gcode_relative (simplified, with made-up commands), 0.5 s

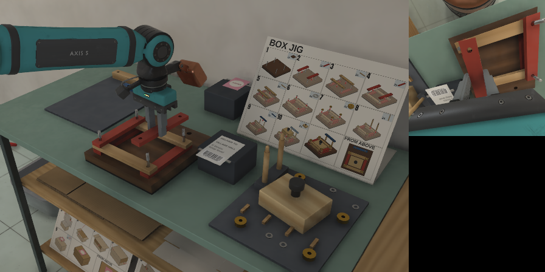R 550 -191 127, 0 0 -100, 23 97 1, 29. Base. Camera -252 -759 730, 74 40 -54, 47 -88 -1

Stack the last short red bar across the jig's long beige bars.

G91 G1 X-5.4 Y-11.7 Z-6.6 A-0.3 B0.2 C2.5 S0.0
